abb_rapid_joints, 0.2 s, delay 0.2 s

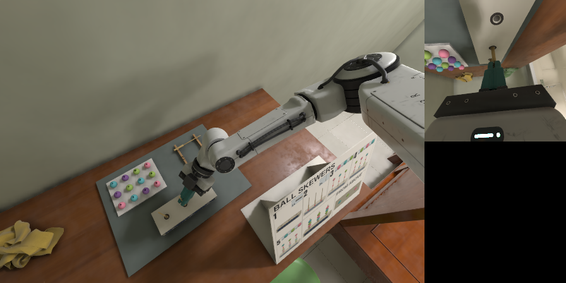R joints 49 72 -128 120 87 -31 -47, 641 185 99, -22 67 -71, -95 -32 0, 2. Torso joints 563. Base. Head -30 60. Camera 500 162 667, 43 -25 -87, -50 -87 0
MoveAbsJ [48.9,72.4,-128.2,120.3,87.0,-31.1,-47.1], vmax, fine, tool0;
g_MoveTo 2.3;
Set_torso [562.5];
Set_base [0.0,0.0,0.0];
Set_head [-30.1,60.0];

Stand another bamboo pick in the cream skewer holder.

MoveAbsJ [48.6,70.9,-128.9,118.3,87.0,-30.8,-48.7], vmax, fine, tool0;
g_MoveTo 0.3;
Set_base [0.0,-0.1,0.0];
